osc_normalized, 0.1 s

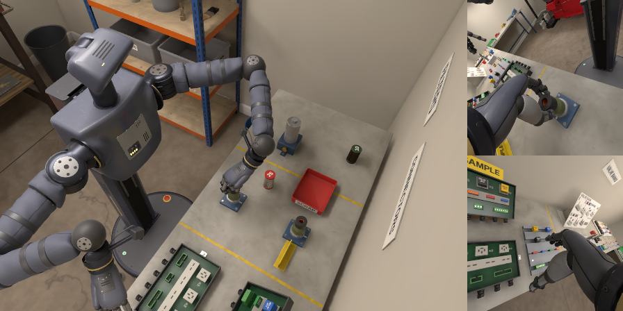R 402 -401 238, 1 0 -100, 77 -64 0, 96, tips 15 -12 123, 21 106 124, 4 106 125, -13 107 122, -28 104 102. L 438 99 107, 0 0 -100, 51 86 0, 31, tips 15 -24 124, 24 -70 125, 5 -70 125, -10 -43 56, -22 -42 51. Base. Camera 738 -434 1141, -29 51 -81, 87 50 0

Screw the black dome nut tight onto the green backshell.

[0.000, 0.000, 0.000, 0.000, 0.000, 0.000, -1.00, 0.000, 0.000, 0.000, 0.000, 0.000, 0.000, 0.000, 0.000, 0.000, 0.000, 0.000, 0.000, 0.000, 0.000, 0.000, 0.000, 0.002, 0.002, 0.003, 0.004, -0.337, 0.66, 0.000, 0.000, 0.000, 0.000, 0.000, 0.000, 0.000, 0.000, 0.000, 0.000, 0.000, 0.000, 0.000, 0.000, 0.000, 0.000, 0.000, 0.000]
